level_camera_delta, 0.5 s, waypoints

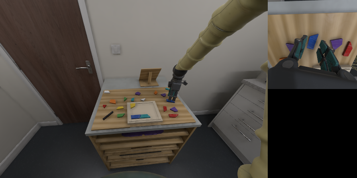R 306 468 553, 0 100 -1, -23 -1 -97, 42. Base. Camera 532, 0 58 82, 100 0 0

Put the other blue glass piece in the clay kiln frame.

R500534501500500500500 B500500500
